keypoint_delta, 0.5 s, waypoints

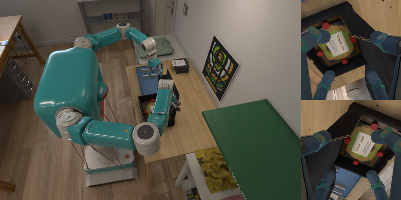R 110 794 588, 16 96 21, -96 11 24, 69, tips 0 -41 123, 42 0 123, 0 42 123, -42 0 123. L 45 795 853, 26 96 -12, 74 -11 66, 68, tips 0 40 123, 42 0 123, 0 -42 123, -42 0 123. Base. Camera 1058, 0 78 62, 100 0 0

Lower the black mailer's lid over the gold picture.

R576500464466513522451493472t500499501i500500500m500500500r499500500 L551499567483513466446495504t500502501i500500500m500500500r500500500 B500500500
